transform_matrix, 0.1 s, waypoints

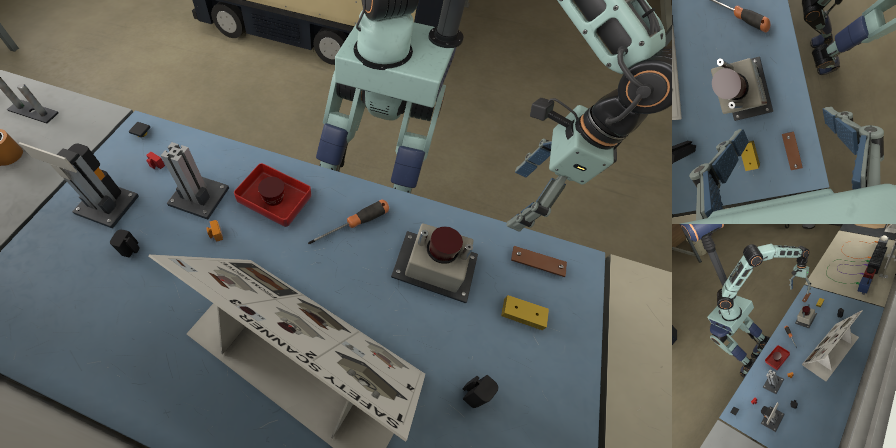R 390 383 976, 1 -23 -97, -100 -3 -1, 119. Base. Camera 922 234 1573, -49 -20 -84, -37 93 0
matrix: 0.030 -0.999 0.013 0.390 -0.972 -0.033 -0.231 0.383 0.231 -0.006 -0.973 0.976; gripper: 0.119
base: 0.000 0.000 0.000

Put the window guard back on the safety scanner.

matrix: 0.284 -0.954 0.095 0.389 -0.919 -0.299 -0.256 0.399 0.272 -0.014 -0.962 0.966; gripper: 0.122
